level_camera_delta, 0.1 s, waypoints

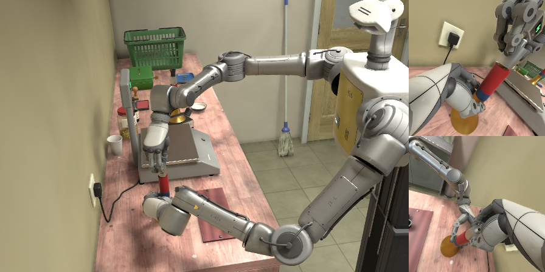R -170 718 1091, 1 100 5, -33 5 -94, 22, tips 15 30 134, 26 68 135, 7 68 135, -11 46 60. L -174 853 1092, 22 46 86, 97 0 -25, 23, tips 14 -25 134, 26 -64 135, 7 -66 135, -11 -64 131. Base. Camera 941, -2 49 87, 100 4 0

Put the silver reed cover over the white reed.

R501501499499547502485t498519495i499492498m500492497r500499501 L500500500501501500486t498469490i497515494m499509496r500504499 B500500500
